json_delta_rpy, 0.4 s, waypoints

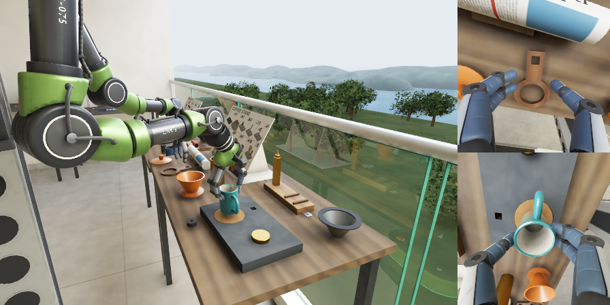R 409 -156 109, 0 0 -100, -100 -1 0, 50, tips 0 -34 145, 12 34 146, -12 33 146. L 499 338 62, 0 0 -100, -9 -100 0, 53, tips 0 36 146, 12 -34 146, -12 -34 146. Base. Camera -18 -744 471, 56 77 -31, 80 -59 -1

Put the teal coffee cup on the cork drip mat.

{"right": {"position": {"x": 1.5, "y": 0.5, "z": -8.9}, "rotation": {"roll": -1.5, "pitch": 1.3, "yaw": -0.5}, "grip": 0.28, "thumb": {"thumb_x": 0.0, "thumb_y": 15.9, "thumb_z": -3.7}, "index": {"index_x": 0.0, "index_y": -14.1, "index_z": -3.0}, "middle": {"middle_x": 0.0, "middle_y": -14.0, "middle_z": -2.9}}, "left": {"position": {"x": -0.1, "y": 0.1, "z": 0.0}, "grip": 0.43, "thumb": {"thumb_x": 0.0, "thumb_y": 0.7, "thumb_z": -0.6}, "index": {"index_x": 0.0, "index_y": -0.4, "index_z": 0.1}, "middle": {"middle_x": 0.0, "middle_y": -0.3, "middle_z": 0.0}}, "base": {"forward": -0.2, "left": -0.1, "turn_left": 0.0}}
